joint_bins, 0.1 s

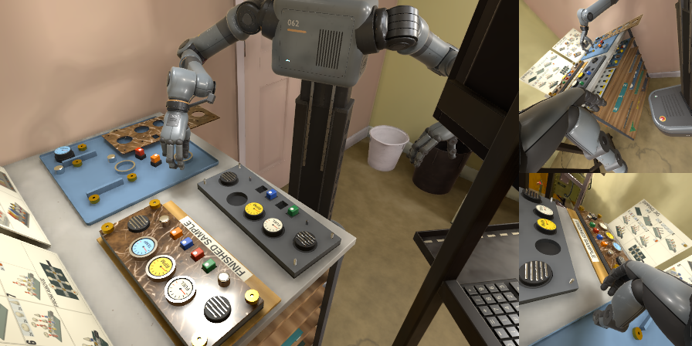R joints -2 60 -19 131 36 -62 31, 490 -253 967, 1 0 -100, 96 28 1, 39, tips 17 19 123, 26 75 125, 6 75 124, -13 40 67. L joints -56 34 50 143 100 -89 -65, 201 401 1002, 0 0 -100, -50 87 0, 96, tips 17 13 122, 29 -106 123, 6 -107 125, -18 -107 121. Torso joints 738. Base. Camera 1136 294 1533, -73 -33 -60, -43 90 1

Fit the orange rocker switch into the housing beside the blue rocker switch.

117 127 137 129 119 121 144 104 128 128 128 128 128 128 128 128 128 128 128 128 128 128 128 128 128 128 128 255 128 128 128 128 128 128 128 128 128 128 128 128 128 128 128 128
